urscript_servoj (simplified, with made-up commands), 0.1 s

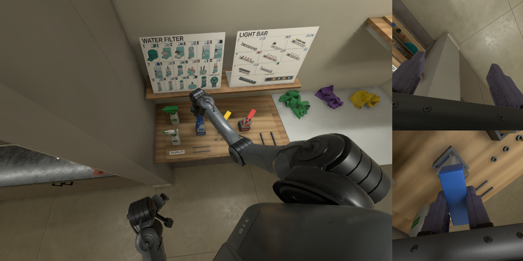R joints 17 9 18 72 -7 -97 -118, 484 -430 1075, -11 -3 -99, -96 -25 11, 28. L joints -10 7 -30 120 2 -107 29, 310 91 1148, 0 0 -100, 0 100 0, 94. Torso joints 774. Base. Head -50 65. Camera 199 -47 1886, 28 -33 -90, -77 -64 0
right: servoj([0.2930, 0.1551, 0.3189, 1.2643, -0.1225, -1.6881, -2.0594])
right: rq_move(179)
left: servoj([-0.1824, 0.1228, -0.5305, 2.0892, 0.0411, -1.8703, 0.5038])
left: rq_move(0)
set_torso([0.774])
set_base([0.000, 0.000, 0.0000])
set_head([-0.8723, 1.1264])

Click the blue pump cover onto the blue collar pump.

right: servoj([0.2904, 0.1551, 0.3181, 1.2589, -0.1230, -1.6828, -2.0585])
right: rq_move(255)
left: servoj([-0.1833, 0.1232, -0.5309, 2.0898, 0.0411, -1.8702, 0.5042])
set_base([0.000, 0.000, -0.0002])
